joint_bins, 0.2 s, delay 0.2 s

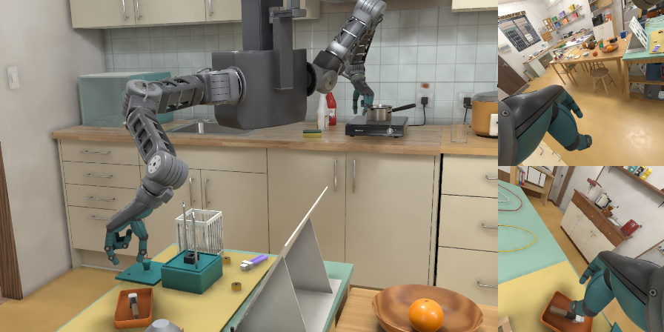R joints 94 76 -118 66 -114 82 -64, 419 -758 173, 0 1 -100, -49 -87 -1, 23, tips 15 20 124, 15 73 125, 7 43 73, -10 40 65. L joints -17 147 -116 119 49 84 23, -17 546 332, -2 -17 -98, -99 17 -1, 23, tips 15 -20 124, 15 -73 125, 7 -43 74, -10 -40 66. Torso joints 387. Base. Camera 1470 -1204 644, -77 59 -23, 61 79 -3

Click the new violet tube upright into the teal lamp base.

137 144 139 172 118 157 162 58 128 128 128 128 128 128 128 128 128 128 128 128 128 128 128 128 128 128 128 62 128 128 128 128 128 128 128 128 128 128 128 128 128 128 128 128
